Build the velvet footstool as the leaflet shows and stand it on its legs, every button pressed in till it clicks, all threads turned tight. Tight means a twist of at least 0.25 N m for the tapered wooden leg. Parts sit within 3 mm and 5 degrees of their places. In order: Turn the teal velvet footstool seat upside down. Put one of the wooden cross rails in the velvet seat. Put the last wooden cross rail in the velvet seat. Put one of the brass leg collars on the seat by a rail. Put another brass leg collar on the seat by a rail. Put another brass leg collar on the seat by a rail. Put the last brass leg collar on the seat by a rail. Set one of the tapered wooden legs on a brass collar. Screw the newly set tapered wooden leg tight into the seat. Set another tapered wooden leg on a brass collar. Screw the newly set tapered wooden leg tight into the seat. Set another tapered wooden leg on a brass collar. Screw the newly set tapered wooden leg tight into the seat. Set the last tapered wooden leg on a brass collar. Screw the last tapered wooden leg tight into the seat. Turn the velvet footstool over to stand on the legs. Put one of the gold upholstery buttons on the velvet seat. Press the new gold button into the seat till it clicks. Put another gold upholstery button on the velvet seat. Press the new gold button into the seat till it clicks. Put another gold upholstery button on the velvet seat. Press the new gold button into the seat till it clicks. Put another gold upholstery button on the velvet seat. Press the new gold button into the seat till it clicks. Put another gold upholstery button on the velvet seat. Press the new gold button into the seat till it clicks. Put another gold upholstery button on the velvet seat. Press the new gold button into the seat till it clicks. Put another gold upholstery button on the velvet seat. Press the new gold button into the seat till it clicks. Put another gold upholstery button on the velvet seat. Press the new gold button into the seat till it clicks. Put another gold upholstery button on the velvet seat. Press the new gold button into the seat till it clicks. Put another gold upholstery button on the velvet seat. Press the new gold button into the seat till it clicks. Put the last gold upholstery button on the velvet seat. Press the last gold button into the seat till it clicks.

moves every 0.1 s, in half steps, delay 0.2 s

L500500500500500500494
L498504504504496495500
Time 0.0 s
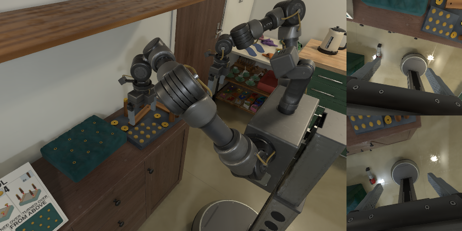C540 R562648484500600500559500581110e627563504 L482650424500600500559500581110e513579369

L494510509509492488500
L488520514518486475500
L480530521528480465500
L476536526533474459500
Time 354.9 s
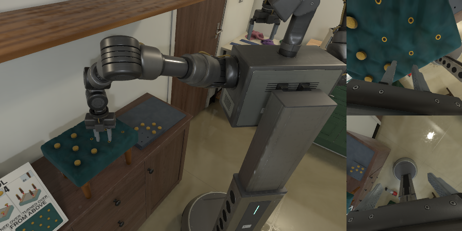C540 R614601526500600500599500515110e674516495 L443678418499600500599501514037e474568383

L560504592
L555502595
L547502600
L538506604
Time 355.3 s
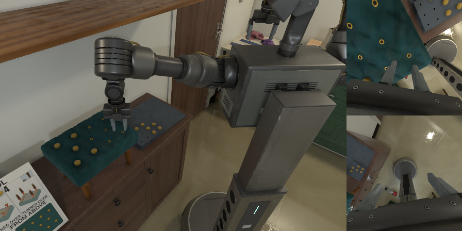C540 R613601526500600500599500515110e674516495 L455679436500600500599500514037e469571389

L527516601
L519530596
L511552585
L507572574
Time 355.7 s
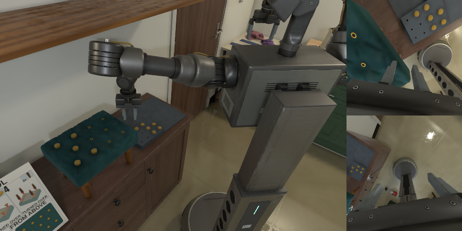C540 R614601526500600500599500515110e674516495 L462681457500600500599500514037e459579403

L504584566
L502586564
L498586565
L496586565
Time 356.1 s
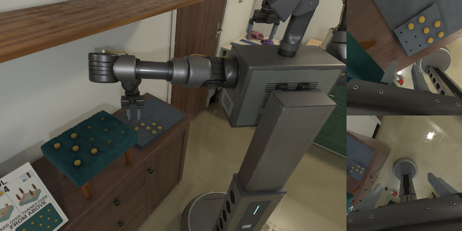C540 R614601526500600500599500515110e674516495 L464696472500600500599500514037e451595419

L496586565
L496588567
L493586564
L493582558e515566558
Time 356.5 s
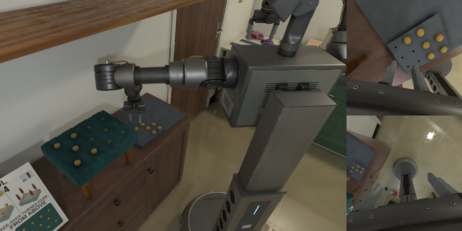C540 R613601526500600500599500515110e674516495 L463714486500600499599500514037e450612433

L494568541e513546547
L498548525
L499524508
hold
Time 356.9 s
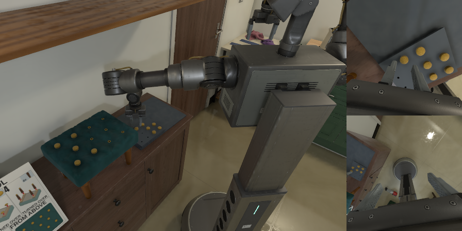C540 R613601526500600500599500515110e674516495 L462730496500600499599500514037e452625446

hold
hold
hold
L500510500
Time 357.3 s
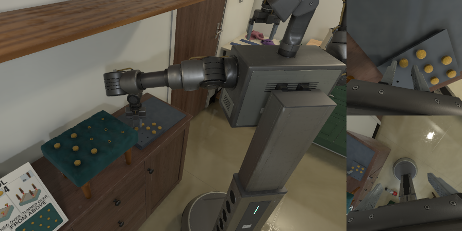C540 R614601526500600500599500515110e674516495 L462731496500600500599500514037e453627447

L498518500
L500524500
L500522500
L500514500
L500504500
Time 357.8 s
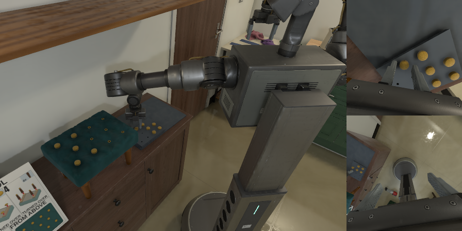C540 R614601526500600500599500515110e674516495 L461734497500600500599500514037e454629448

hold
L500500500500500500463
hold
hold
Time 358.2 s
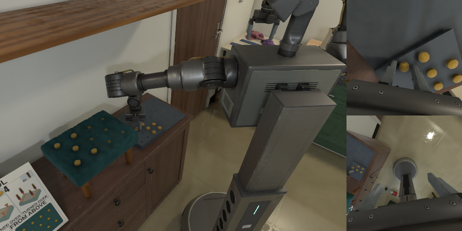C540 R614601526500600500599500515110e674516495 L461736497500600500599500514037e454630448

L500498500
hold
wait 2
L500482500
L500458498
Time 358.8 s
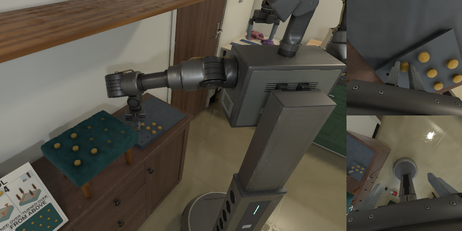C540 R614601526500600500599500515110e674516495 L461736497500600500599500514022e454630448

L501430492
L501412480
L498404462
L496404446
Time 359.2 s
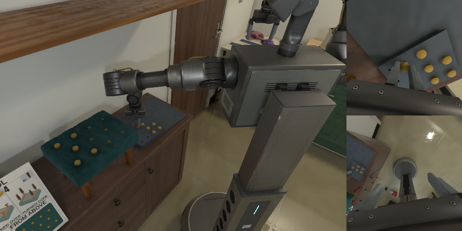C540 R613601526500600500599500515110e674516495 L461729496500600500599500514022e452626446

L496408436
L496410434
L494410434
L492410436
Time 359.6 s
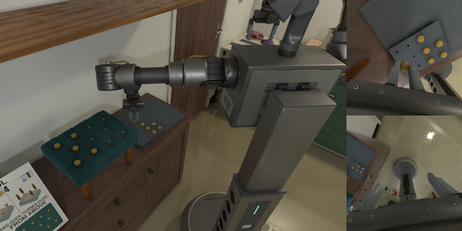C540 R614601526500600500599500515110e674516495 L460709486500600500599500514022e450611434

L490410437
L486412435
L481422428e529430421
L474434423
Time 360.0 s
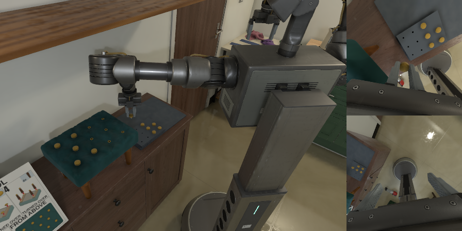C540 R614601526500600500599500515110e674516495 L459691473500600500599500514022e451595419

L463458415
L452478408
L440492408
L432496413
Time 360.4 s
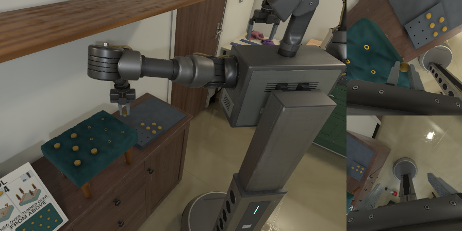C540 R614601526500600500599500515110e674516495 L454677457500600500599500514022e458581403

L425500418
L422502425
L419504429e506500487
L424506439
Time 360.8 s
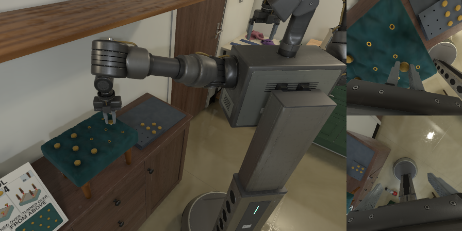C540 R614601526500600500599500515110e674516495 L440676440501600500599499514022e465574394

L445512456
L468516475
L486512490
L496504499
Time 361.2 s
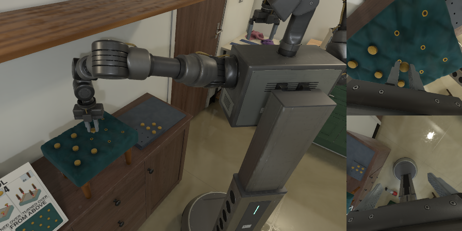C540 R613601526500600500599500515110e674515495 L425678427501600500599499514022e465574393

hold
hold
hold
L502500498
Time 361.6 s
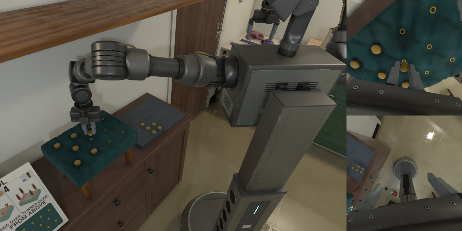C540 R614601526500600500599500515110e674515495 L424679426500600500599500514022e464575393

L501502496
L501506496
L502508498
L502510500
L500510500
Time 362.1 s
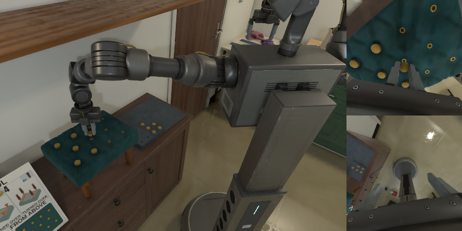C540 R613601526500600500599500515110e674515495 L424680425500600500599500514022e464575393

L500512500
L500512500
L502510500
L502510500
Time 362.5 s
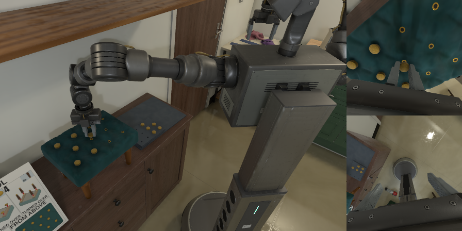C540 R614601526500600500599500515110e674515495 L424682425500600500599500514022e464577393

L502510500
L500512500
L500510500
hold
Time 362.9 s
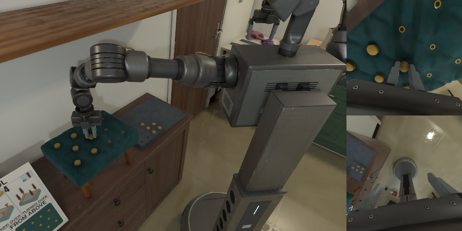C540 R614601526500600500599500515110e674515495 L424684425500600500599500514022e463578394

hold
hold
hold
hold
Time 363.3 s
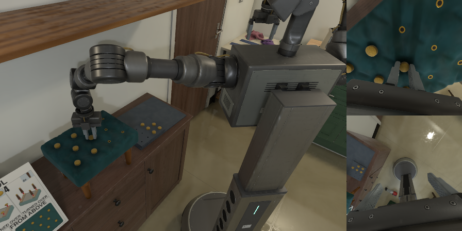C540 R613601526500600500599500515110e674515495 L424686425500600500599500514022e463578394

L502500500500500500510
L502500500500500500507
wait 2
L500496500
L500490500
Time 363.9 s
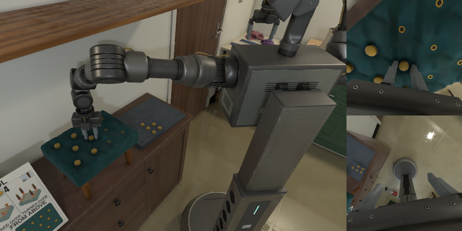C540 R614601526500600500599500515110e674515495 L424686425500600500599500514031e463578394

L500482500
hold
L502492500
L502498500
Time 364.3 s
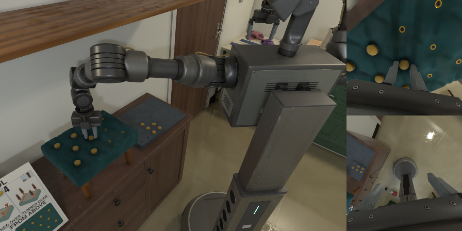C540 R613601526500600500599500515110e674515495 L424684425500600500599500514029e463577394

L500500500500500500484
hold
hold
hold
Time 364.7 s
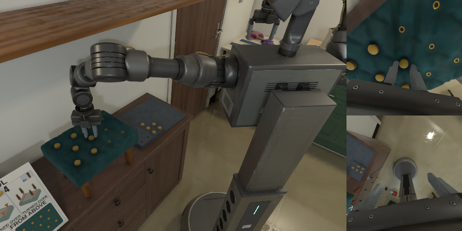C540 R614601526500600500599500515110e674515495 L424683425500600500599500514029e464577393

hold
hold
L500502500
L500506500
L500514500
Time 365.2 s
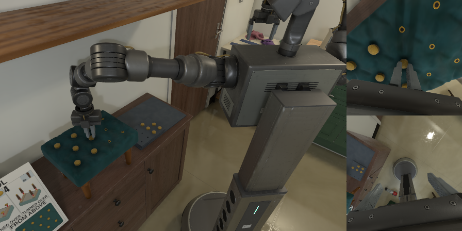C540 R614601526500600500599500515110e674515495 L424683425500600500599500514013e464577393

L500522500
L502524502
L502528502
L500530500
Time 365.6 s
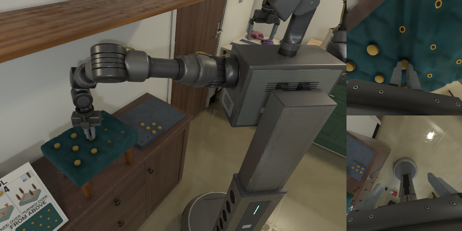C540 R614601526500600500599500515110e674515495 L424684425499600500599501514013e463578394

L500530500
hold
hold
hold
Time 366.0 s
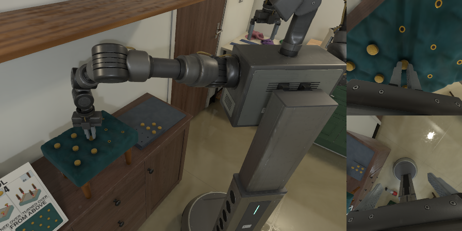C540 R615601526500600500599500515110e674515495 L424685425498600500599502514014e463578394

L500512500
L500496502
L503482506
L510470515500500498524
L531466534
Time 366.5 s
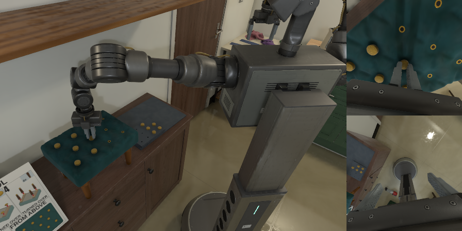C540 R613601526500600500599500515110e674516495 L424684425500600500599500514013e463578394

L549472557
L558486576
L561500586e485518519
L562506590
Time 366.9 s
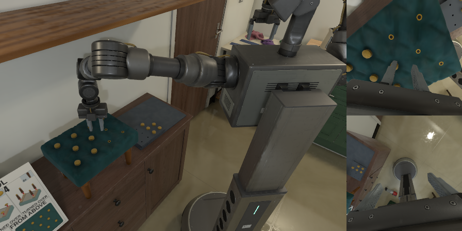C540 R614600526500600500599500515110e674515495 L431678433500600500599500514037e464575394

L564506591
L566504589
L568508589
L565520585
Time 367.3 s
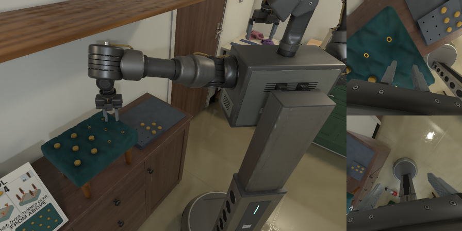C540 R613601526500600500599500515110e674516495 L443679452500600500599500514037e460579399

L561536580
L551556571
L546574566
L545582560
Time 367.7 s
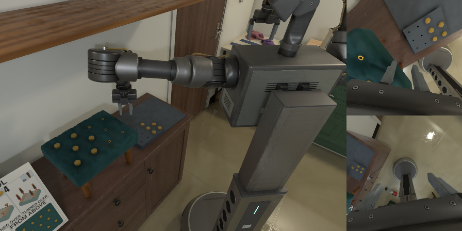C540 R614601526500600500599500515110e674516495 L456684468500600500599500514037e454588412

L545584558
L545584558
L543584556
L543584556
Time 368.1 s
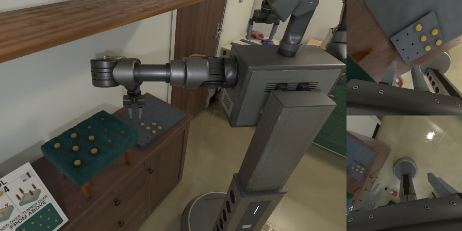C540 R613601526500600500599500515110e674516495 L465701481500600499599500514037e450603427

L543584556
L541584555
L535580547e521564560
L525566535e519548546
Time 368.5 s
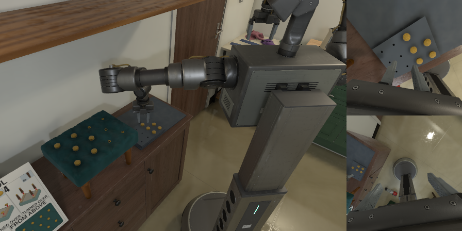C540 R613601526500600500599500515110e674516495 L474719493500600499599500514037e451620442

L515548522502500502500e514534526
L507526507e505516509
hold
hold
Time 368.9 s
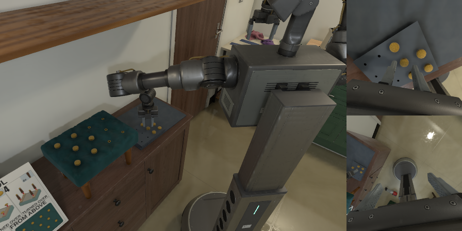C540 R614601526500600500599500515110e674516495 L479731499500600500599500514037e455631451

hold
hold
L500510498
L500518498
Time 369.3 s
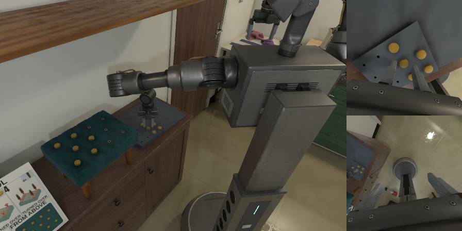C540 R614601526500600500599500515110e674516495 L479731499500600500599500514037e455631452

L500524498
L500522500
hold
L500504500
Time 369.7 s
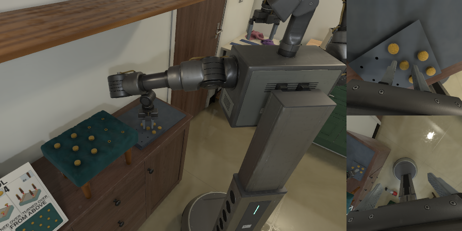C540 R614601526500600500599500515110e674516495 L478735499500600500599500514037e455633452

hold
L500500500500500500463
hold
hold
hold
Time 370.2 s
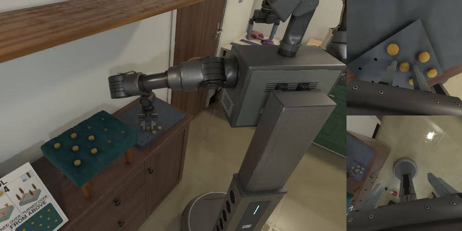C540 R614601526500600500599500515110e674516495 L478736499500600500599500514037e456634452

hold
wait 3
L502480500
L500456498
L491426491
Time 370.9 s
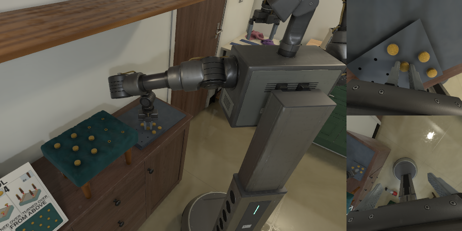C540 R614601526500600500599500515110e674516495 L478736499500600500599500514022e456634452

L481408483
L463404469
L449408455
L440412448
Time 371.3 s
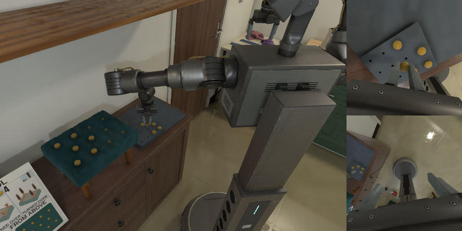C540 R614601526500600500599500515110e674516495 L477723497500600500599500514022e453626448

L439414446
L439414446
L441414446
L439412446
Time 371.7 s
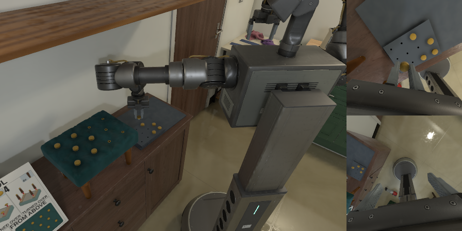C540 R613601526500600500599500515110e674516495 L465705487500600500599500514022e450611435

L439414446
L435422443
L431432442e520430444
L423454435e522430456
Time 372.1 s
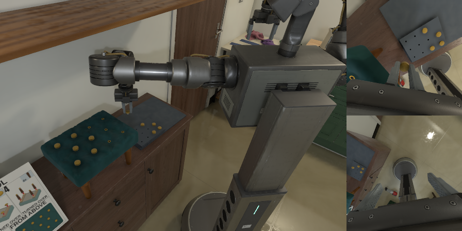C540 R614601526500600500599500515110e674516495 L453687476500600500599500514022e451596420

L416472428
L414488424
L409496423
L412504424
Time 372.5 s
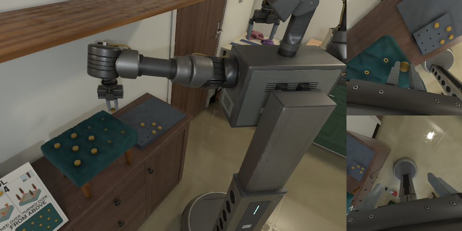C540 R614601526500600500599500515110e674516495 L438677463500600500599500514022e455583410

L421508431
L442514450
L467516471
L486512488
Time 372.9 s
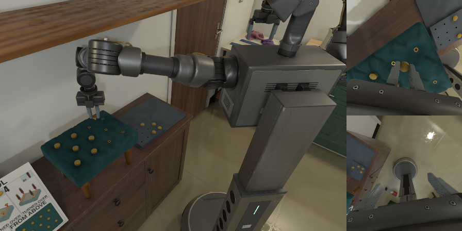C540 R613601526500600500599500515110e674516495 L420677448500600500599500514022e457579407

L495504497
hold
hold
hold
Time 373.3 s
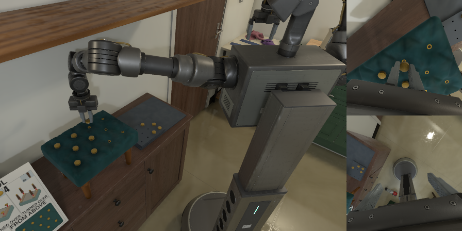C540 R613601526500600500599500515110e674516495 L415679444500600500599500514022e457580408

L502500498
L502502498
L501504496
L502508498
L500510500
